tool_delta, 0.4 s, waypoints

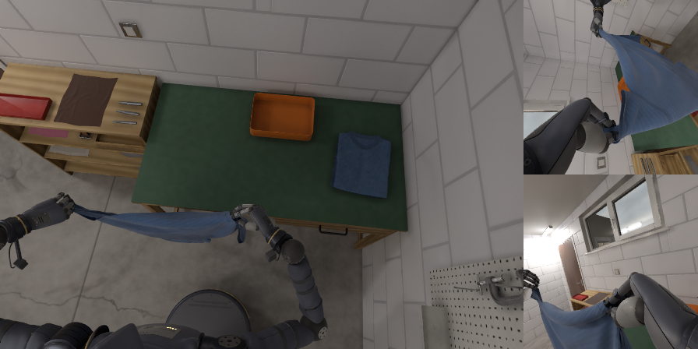R -89 1014 245, -89 44 13, -9 -44 89, 0, tips 10 45 122, 21 46 124, 3 52 127, -13 47 122, -27 49 110. L -618 990 277, -7 77 63, -97 8 -21, 0, tips 16 -43 124, 22 -54 127, 4 -47 125, -13 -47 121, -27 -49 110. Base. Camera 2361, 0 93 36, 100 0 0

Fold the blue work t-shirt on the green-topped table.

R433475539507489477501t511537476i496477487m503483491r500500500l500500500 L540501565497504492500t506460474i496531484m502513492r500500500 B500500500
